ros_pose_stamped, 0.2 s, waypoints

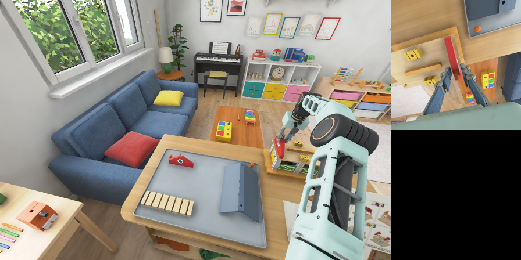R 743 -182 216, 20 0 -98, 0 100 0, 29. Base. Camera 3 154 810, 75 17 -63, 22 -98 0
pose: {position: {x: 0.7429, y: -0.1820, z: 0.2156}, orientation: {x: -0.002, y: 0.995, z: 0.002, w: 0.102}}
gripper: {position: 0.0291}
base: {forward: 0.0000, left: 0.0000, turn_left: 0.000}

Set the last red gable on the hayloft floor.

pose: {position: {x: 0.7429, y: -0.1820, z: 0.2167}, orientation: {x: -0.002, y: 0.995, z: 0.002, w: 0.101}}
base: {forward: 0.0000, left: -0.0002, turn_left: 0.000}
